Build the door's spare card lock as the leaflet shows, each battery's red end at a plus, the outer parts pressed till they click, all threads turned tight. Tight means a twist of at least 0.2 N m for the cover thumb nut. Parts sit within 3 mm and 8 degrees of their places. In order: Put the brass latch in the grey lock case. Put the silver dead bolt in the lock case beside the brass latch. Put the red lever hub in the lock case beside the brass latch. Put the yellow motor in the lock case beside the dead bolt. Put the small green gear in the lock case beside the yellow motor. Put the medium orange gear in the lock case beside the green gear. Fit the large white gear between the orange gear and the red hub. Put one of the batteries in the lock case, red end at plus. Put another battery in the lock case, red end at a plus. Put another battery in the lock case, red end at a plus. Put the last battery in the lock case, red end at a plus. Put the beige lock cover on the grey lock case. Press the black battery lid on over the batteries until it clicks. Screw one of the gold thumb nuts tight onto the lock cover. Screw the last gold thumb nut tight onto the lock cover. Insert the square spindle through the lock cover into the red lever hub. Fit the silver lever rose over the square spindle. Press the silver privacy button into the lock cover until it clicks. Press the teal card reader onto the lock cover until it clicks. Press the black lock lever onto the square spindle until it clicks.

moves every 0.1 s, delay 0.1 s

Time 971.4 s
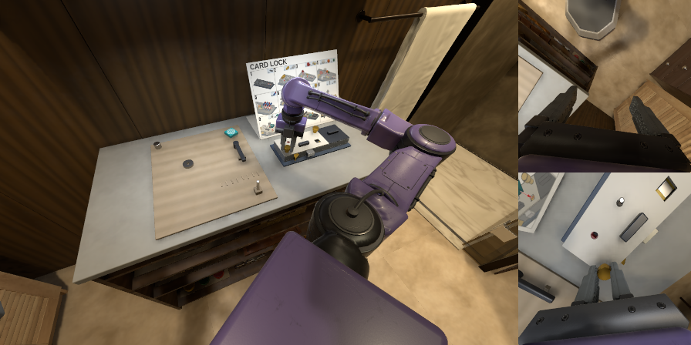C549 R527623385500600500589500454023e590572329 L400583248500600500440500420094e404532164 E447549

R500501500500571500500
R500501500500572500500
R500501500500573500500
R500501500500573500500
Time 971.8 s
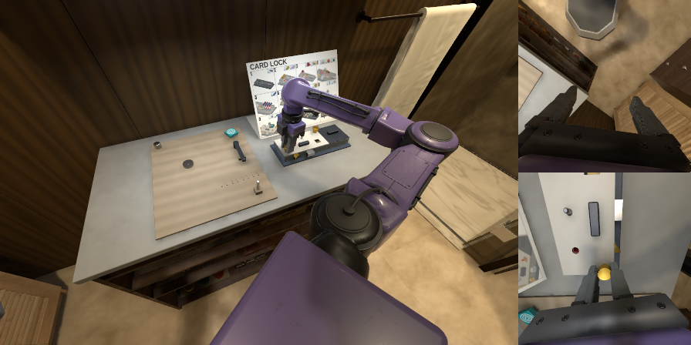C549 R527623385500600500542500409023e590571329 L400583248500600500440500420094e403532164 E447549

R500501500500572500500
R500501500500572500500
R500501500500572500500e499488499
R500501500500572500500
